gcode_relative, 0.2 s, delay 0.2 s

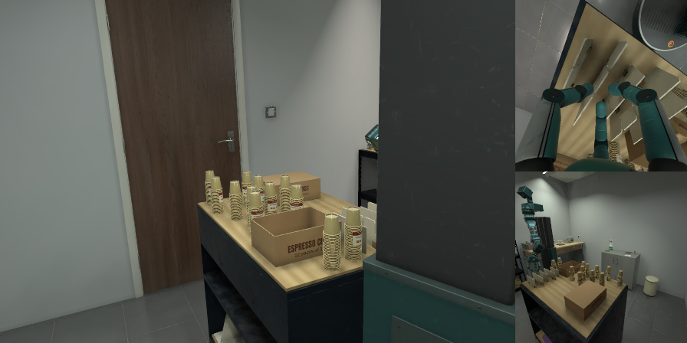R 433 382 143, 6 -2 -100, -96 28 -6, 27, tips 0 -22 152, 19 11 152, -19 11 152. Base. Camera -690 -219 534, 63 74 -22, 75 -66 -5

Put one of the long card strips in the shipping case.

G91 G1 X0.4 Y-1.0 Z-17.2 A0.0 B0.0 C-0.2 S22.8
M100 (thumb) 0.0 2.9 -0.9
M100 (index) -2.5 -0.8 -0.6
M100 (middle) 2.5 -0.8 -0.6
